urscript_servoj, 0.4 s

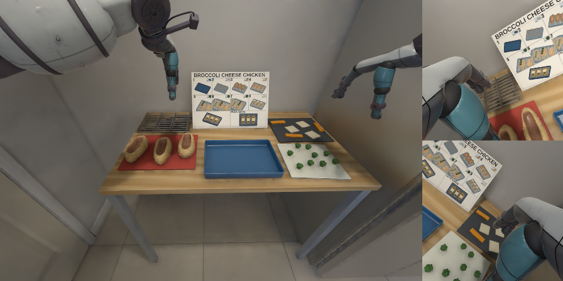R joints 33 97 13 111 88 -68 25, 634 -528 1152, 0 0 -100, 100 0 0, 119, tips 21 -14 152, 30 130 154, 6 130 155. L joints 129 33 -79 99 66 -89 64, 797 36 1173, 0 0 -100, -100 0 0, 119, tips 22 14 152, 30 -130 154, 6 -130 154. Torso joints 406. Base. Camera 231 -14 1370, 78 -11 -61, -14 -99 0
servoj([0.5679, 1.6910, 0.2262, 1.9414, 1.5294, -1.1869, 0.4285]) # right
rq_move(0) # right
set_thumb([0.021, -0.014, 0.152]) # right
set_index([0.030, 0.130, 0.154]) # right
set_middle([0.006, 0.130, 0.155]) # right
servoj([2.2479, 0.5746, -1.3819, 1.7343, 1.1585, -1.5533, 1.1252]) # left
rq_move(0) # left
set_thumb([0.022, 0.014, 0.152]) # left
set_index([0.030, -0.130, 0.154]) # left
set_middle([0.006, -0.130, 0.154]) # left
set_torso([0.406])
set_base([0.000, 0.000, 0.0000])

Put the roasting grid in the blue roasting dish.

servoj([0.5636, 1.6963, 0.2271, 1.9409, 1.5316, -1.1836, 0.4296]) # right
servoj([2.2472, 0.5749, -1.3815, 1.7330, 1.1592, -1.5522, 1.1239]) # left
set_base([0.054, 0.058, -0.0547])
